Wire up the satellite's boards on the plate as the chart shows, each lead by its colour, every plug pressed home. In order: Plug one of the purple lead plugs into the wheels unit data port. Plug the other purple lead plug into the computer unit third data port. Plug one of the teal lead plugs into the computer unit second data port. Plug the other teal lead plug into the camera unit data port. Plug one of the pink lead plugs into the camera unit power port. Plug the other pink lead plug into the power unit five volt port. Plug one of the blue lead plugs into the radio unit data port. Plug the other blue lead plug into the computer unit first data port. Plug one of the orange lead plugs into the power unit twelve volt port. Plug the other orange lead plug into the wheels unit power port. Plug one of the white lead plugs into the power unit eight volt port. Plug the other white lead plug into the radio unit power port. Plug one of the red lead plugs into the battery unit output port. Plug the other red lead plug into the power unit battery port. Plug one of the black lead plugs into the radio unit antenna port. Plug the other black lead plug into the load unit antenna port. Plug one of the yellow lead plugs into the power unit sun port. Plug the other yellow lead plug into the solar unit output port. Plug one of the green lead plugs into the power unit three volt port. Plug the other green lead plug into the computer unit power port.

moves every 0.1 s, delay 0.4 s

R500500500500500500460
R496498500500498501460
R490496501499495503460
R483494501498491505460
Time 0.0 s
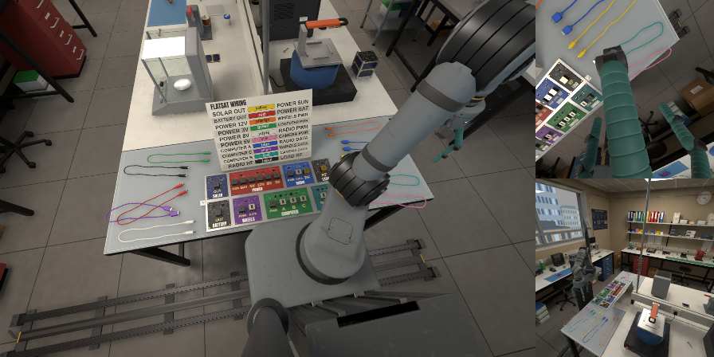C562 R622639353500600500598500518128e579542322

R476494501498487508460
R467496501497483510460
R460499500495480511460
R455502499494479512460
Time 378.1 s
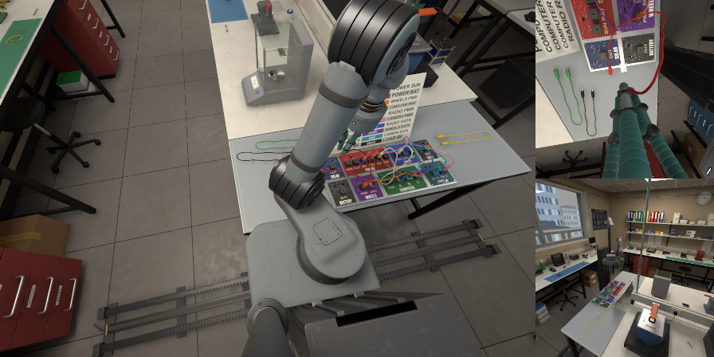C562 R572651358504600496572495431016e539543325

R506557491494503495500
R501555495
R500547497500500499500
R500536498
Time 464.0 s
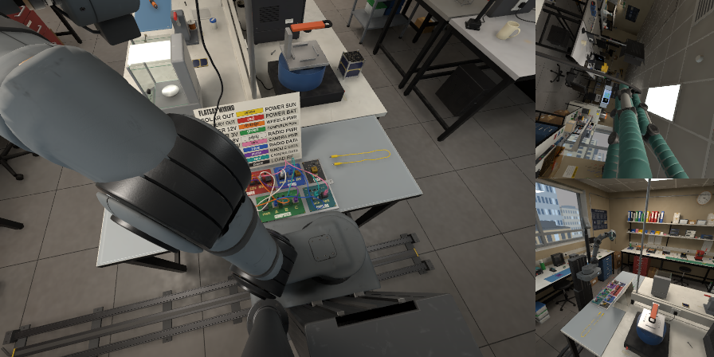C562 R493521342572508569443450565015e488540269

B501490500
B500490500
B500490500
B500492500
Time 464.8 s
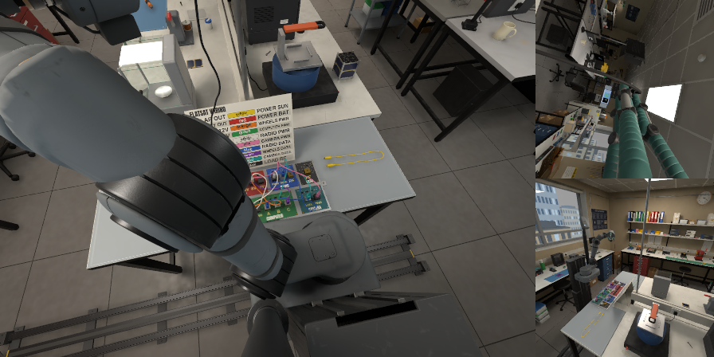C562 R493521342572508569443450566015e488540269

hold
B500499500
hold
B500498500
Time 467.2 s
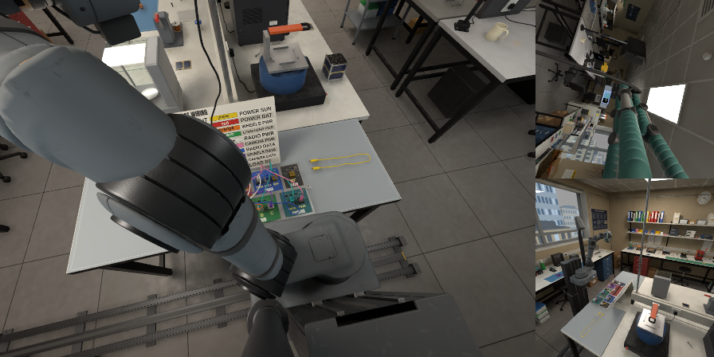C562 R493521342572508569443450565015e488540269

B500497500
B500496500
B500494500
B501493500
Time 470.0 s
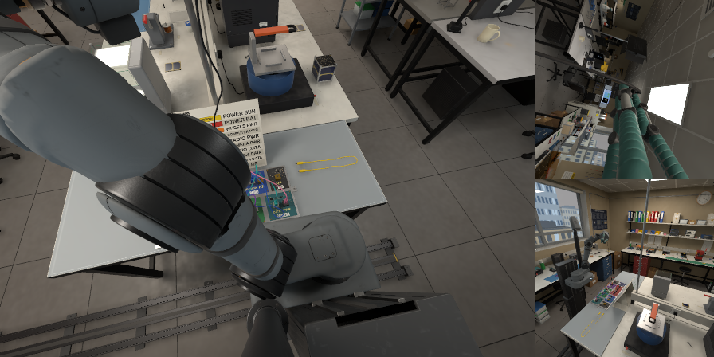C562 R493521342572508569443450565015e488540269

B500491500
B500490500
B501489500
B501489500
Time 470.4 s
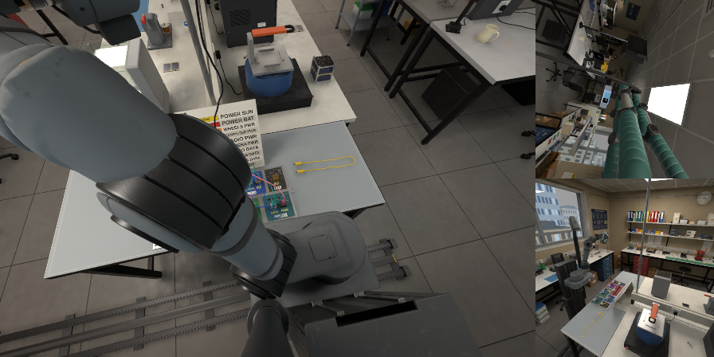C562 R493521342572508569443450565015e488540269

B500488500
B500487500
B501487500
B501486500
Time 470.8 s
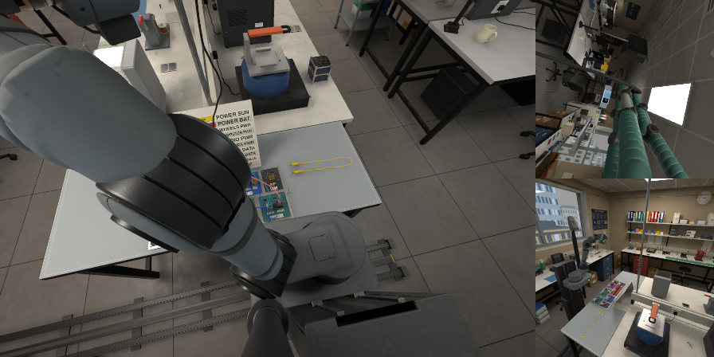C562 R493521342572508569443450565015e488540269

B500485500
B501485500
B501485500
B500484500
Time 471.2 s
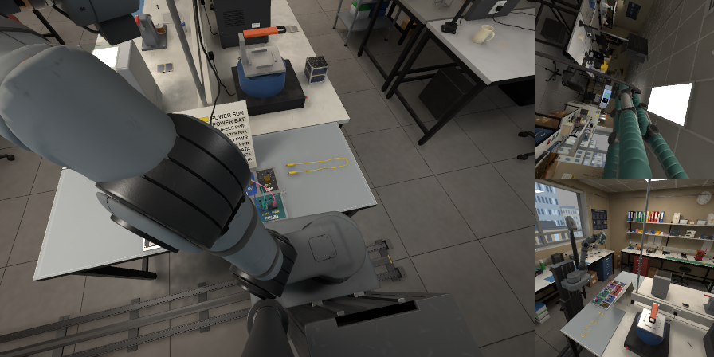C562 R493521342572508569443450565015e487540269

B501483500
B501483500
B501483500
B501483500
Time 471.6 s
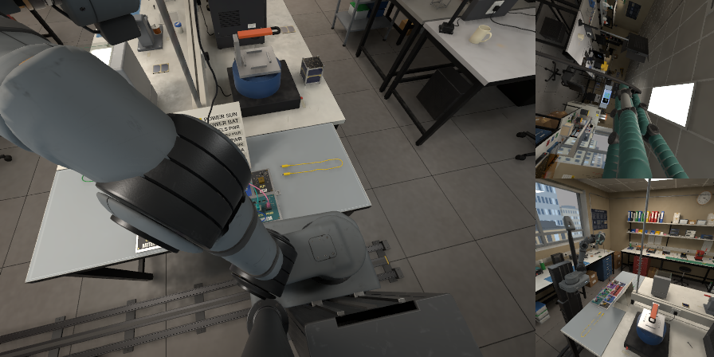C562 R493521342572508569443450565015e488540269

B500483500
B501482500
B501482500
B500482500
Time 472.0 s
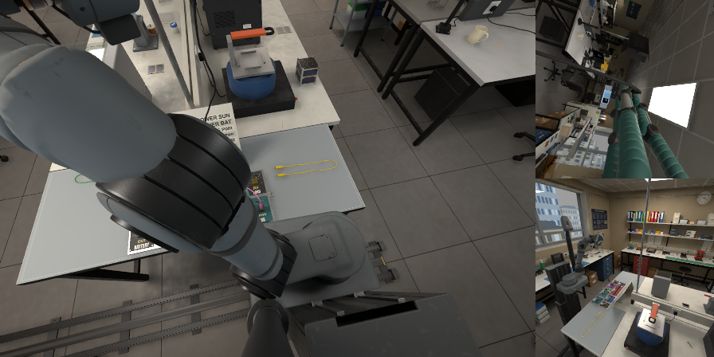C562 R493521342572508569443450565015e487540269

B501483499
B501483500
B501483500
B501483500
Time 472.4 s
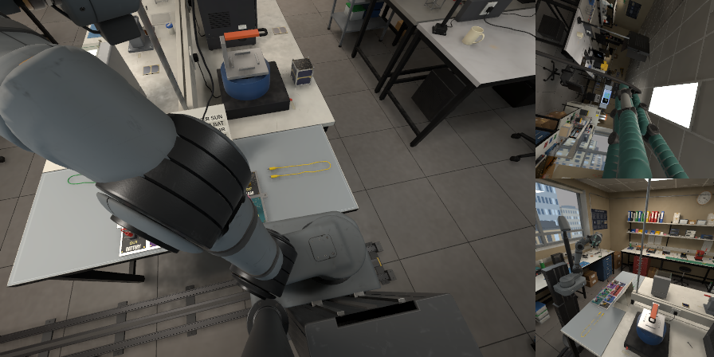C562 R493521342572508569443450565015e488540269

B500483500
B501484500
B501484500
B500484500
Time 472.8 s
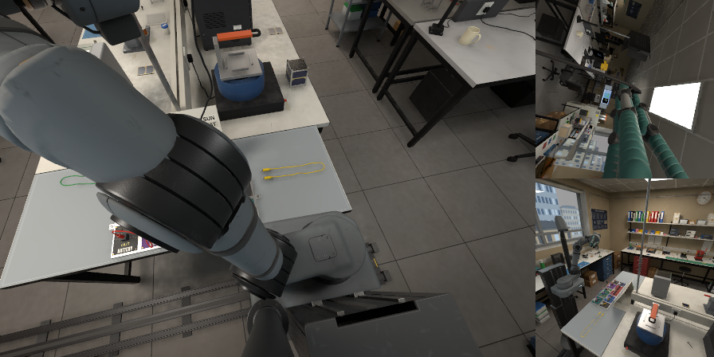C562 R493521342572508569443450565015e488540269

B501485500
B501486500
B500486500
B501486500
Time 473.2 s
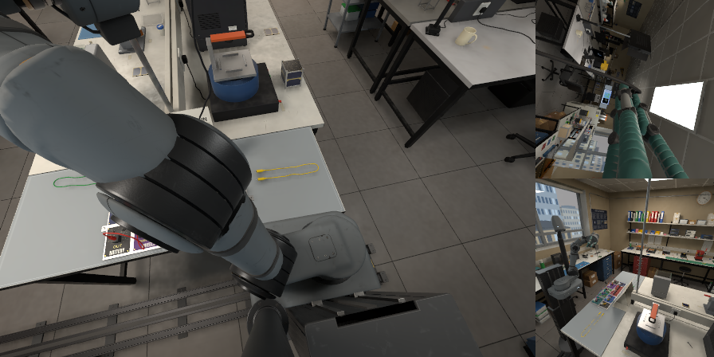C562 R493521342572508569443450565015e488540269

B501487500
B500488500
B501489500
B501490500
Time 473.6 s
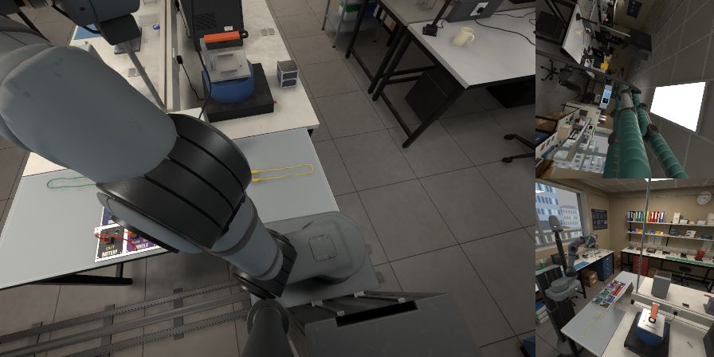C562 R493521342572508569443450565015e488540269

B500491500
B500492500
B500492500
B500493500
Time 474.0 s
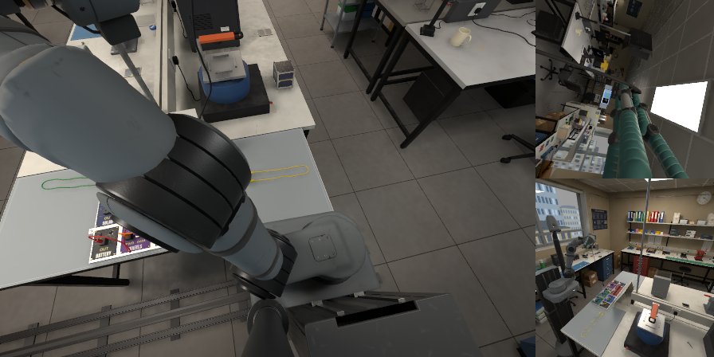C562 R493521342572508569443450565015e487540269

B501494500
B501495500
B500496500
B500497500
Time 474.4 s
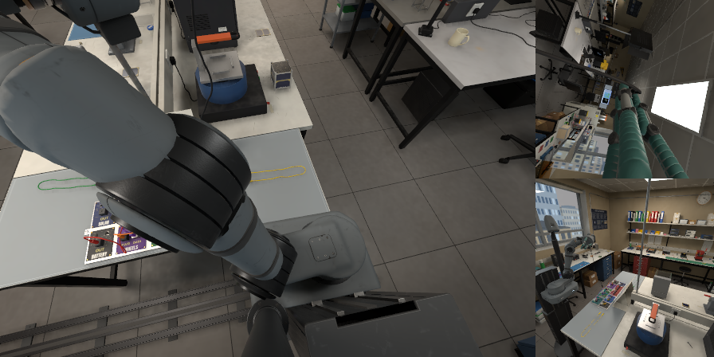C562 R493521342572508569443450565015e488540269

hold
hold
hold
hold
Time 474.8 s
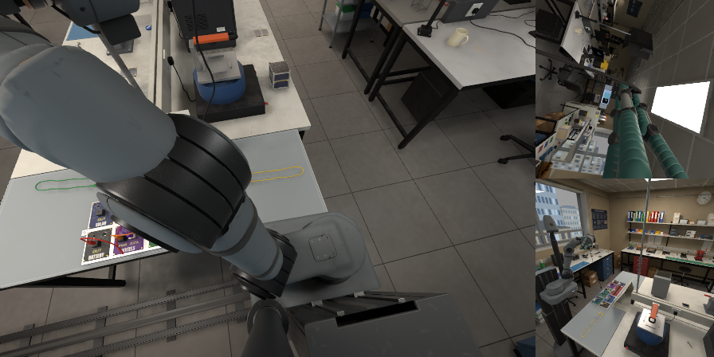C562 R493521342572508569443450566015e487540269

hold
hold
hold
hold
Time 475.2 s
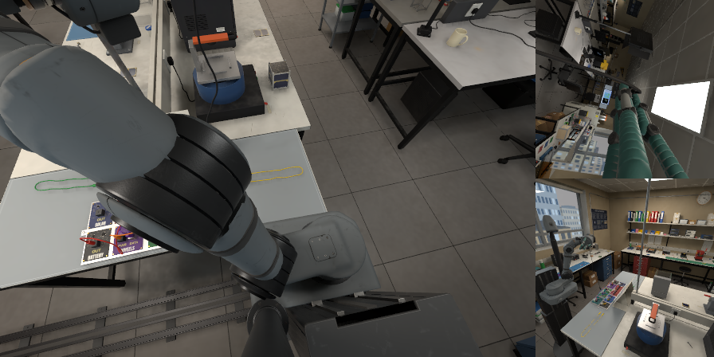C562 R493521342572508569443450565015e487540269

hold
hold
hold
hold
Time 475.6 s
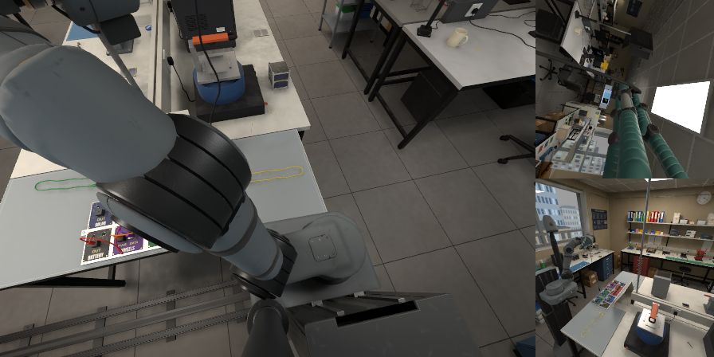C562 R493521342572508569443450565015e487540269

R505493500500502499500
R512488500501505499500
R523490500502510498500
R530498499503514496500
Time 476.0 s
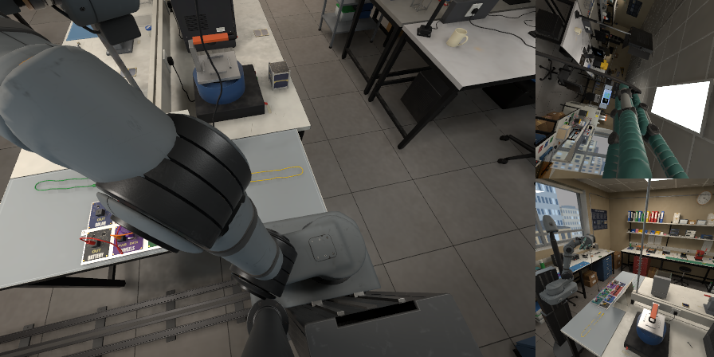C562 R493521342572508569443450565015e488540269

R531519498503516496500
R527539496502515497500
R518551496501513498500
R511556497500510500500
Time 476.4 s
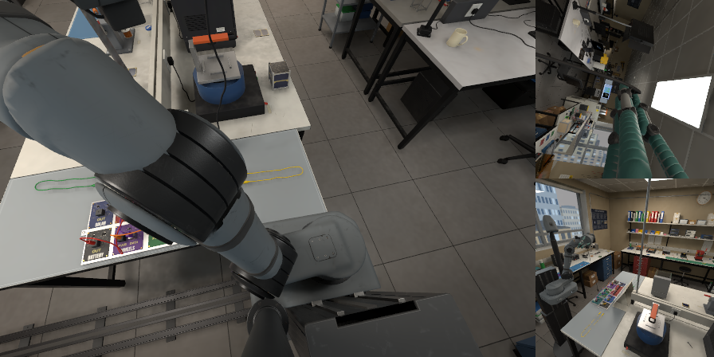C562 R499517342577507563448450569015e487540271

R505559499499506502500
R502558499499503502500
R501558499499502502500
R501556499
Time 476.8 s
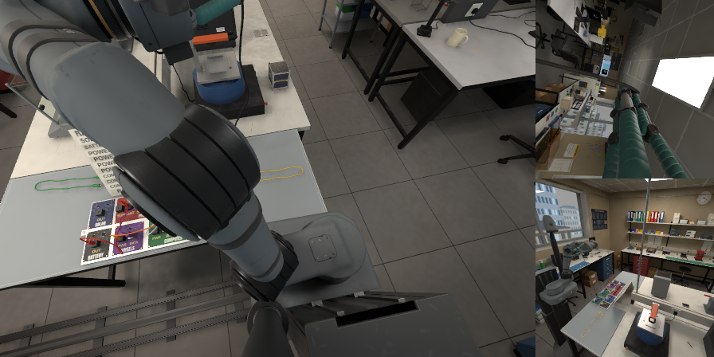C562 R510531341589499545460450577015e489540272

R501549500
R501542500e488506508
R501532499
R500523498
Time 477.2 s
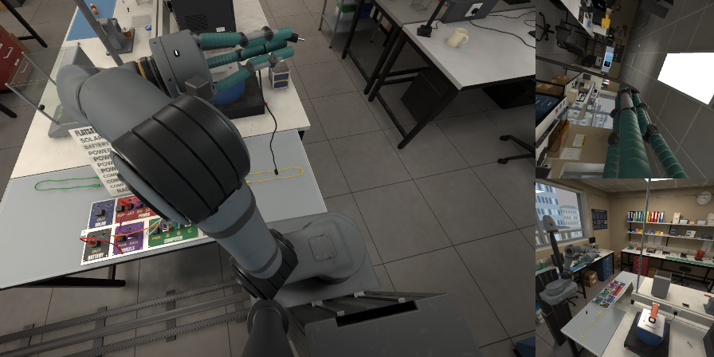C562 R511556340592498539465450579015e486541276

R499512499
hold
hold
hold
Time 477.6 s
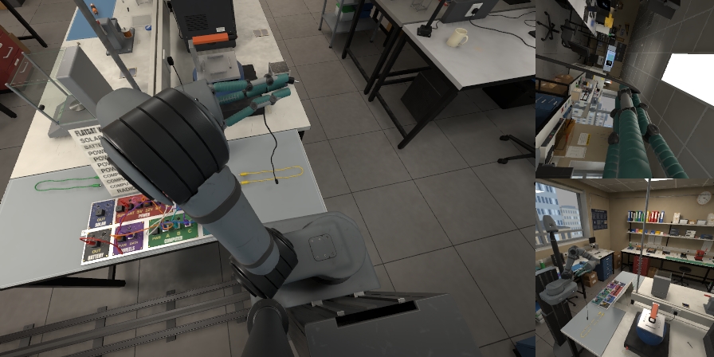C562 R512574340592498538466450580015e481544281

hold
hold
hold
R499499501
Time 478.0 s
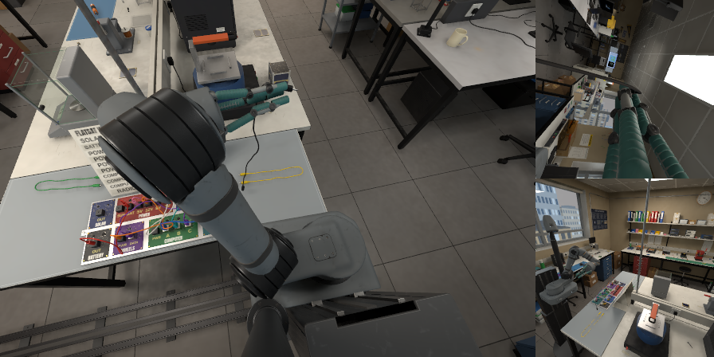C562 R511578340592500539466450580015e480544281

hold
R500500500
hold
hold
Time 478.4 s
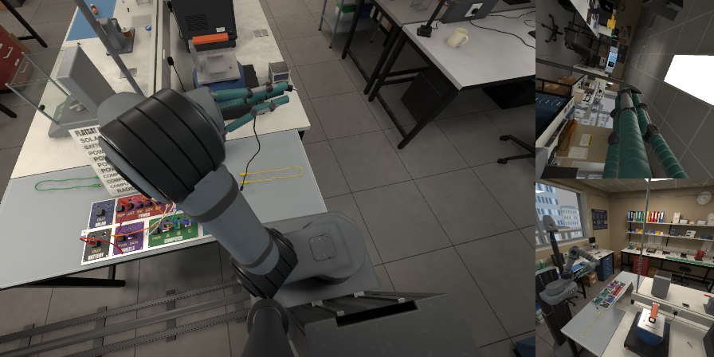C562 R511577340592500539466450580015e480544281

hold
hold
hold
hold
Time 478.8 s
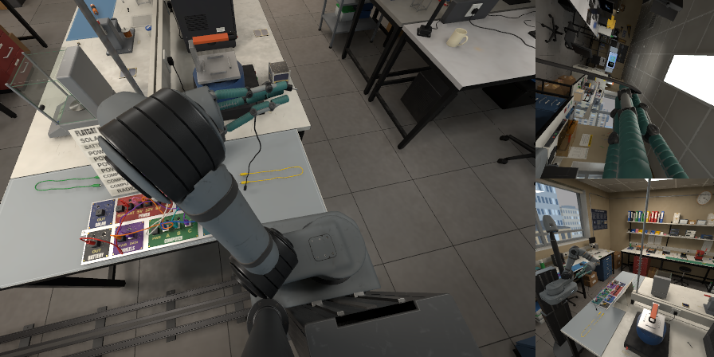C562 R511577340592500539466450580015e480544281

hold
hold
hold
hold
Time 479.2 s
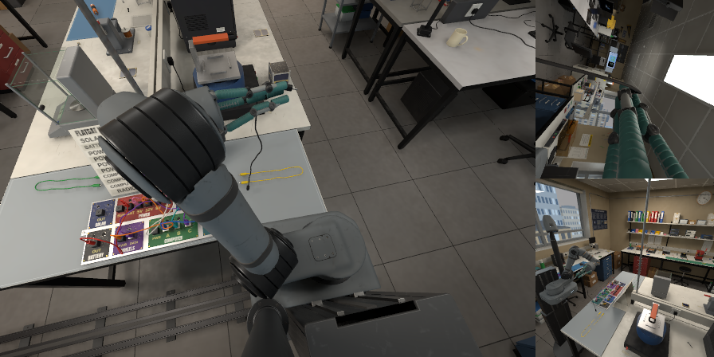C562 R511577340592500539466450580015e480544281

hold
hold
hold
hold
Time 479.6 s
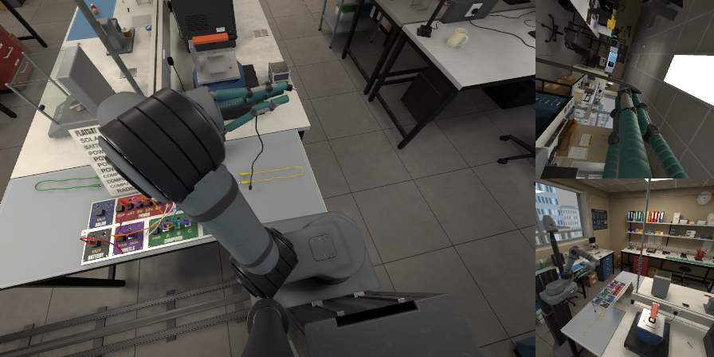C562 R511577340592500539466450580015e480544281

hold
hold
R500501499
R501507494
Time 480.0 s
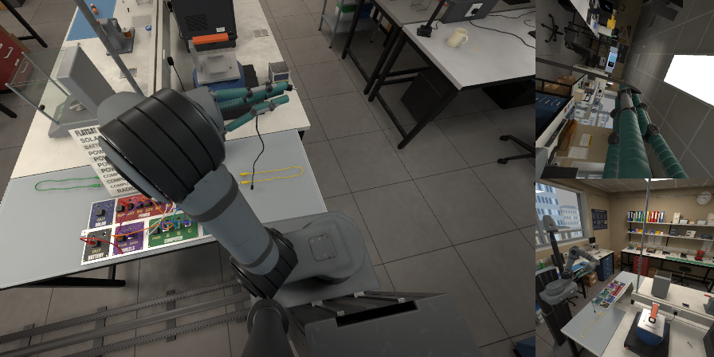C562 R511577340592500539466450580015e480544281

R503515488
R504524480
R505532473499501501500
R506541467498502502500
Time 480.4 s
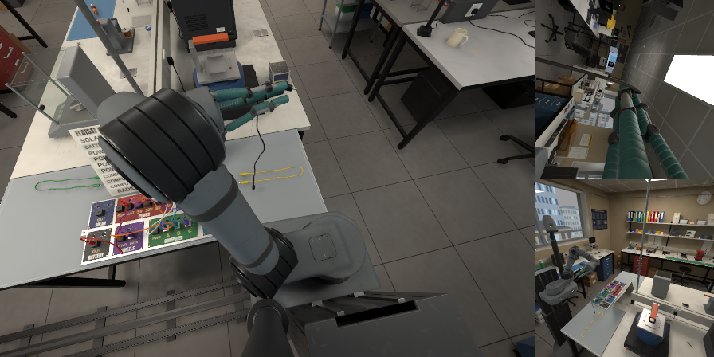C562 R511577340592500539466450580015e480544281

R506547463496504504500e482509501
R504549463493508506500e481510504
R500546469489512509500e485508508
R494532483486516513500
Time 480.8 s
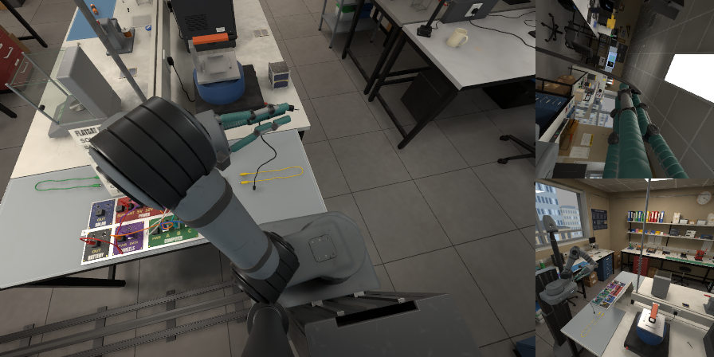C562 R513587332592499539466450580015e477546280

R488516499485518515500
R485508509485519517500
R484507512486517517500
R483507511487516518500
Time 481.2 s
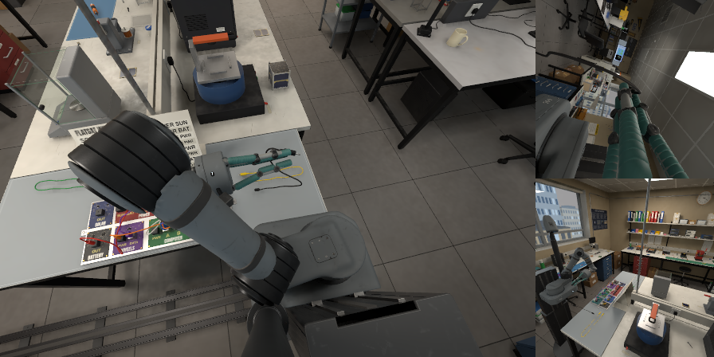C562 R514607317595506530476456587015e468551282

R481507510488515519500
R480508510490514521500
R479510511492514522500
R478511511495514523500
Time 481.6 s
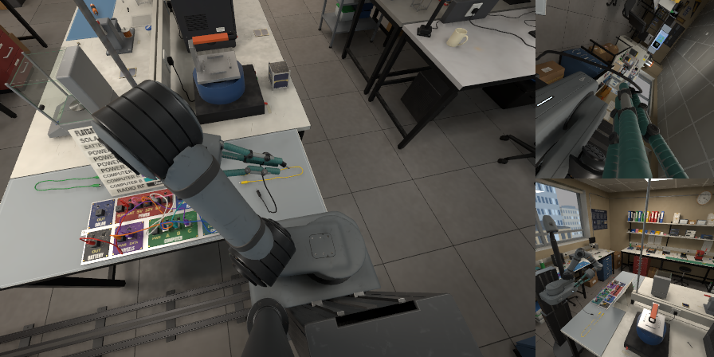C562 R508613318594533500509476597015e472549292

R476511512497513525500
R474512512501512526500
R472513512504511526500
R470514512508510525500
